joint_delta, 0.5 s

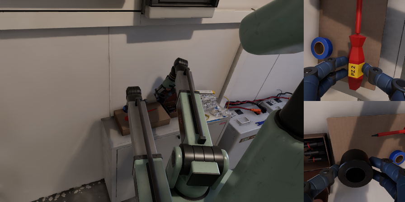R joints 68 96 129 15 -91 -112, 322 -670 171, 27 3 -96, 68 70 21, 45, tips 0 -31 145, 12 31 146, -12 31 146. L joints -59 89 257 4 -68 15, 434 -495 113, 14 -35 -93, -71 62 -34, 21, tips 0 20 145, 12 -19 146, -12 -19 146. Torso joints 537. Camera 111 293 907, 21 -75 -62, -93 -36 12

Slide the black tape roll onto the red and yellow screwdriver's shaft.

R567528520715369522485t500526491i500479494m500479494 L578489482776524398485t500477489i500517494m500517494
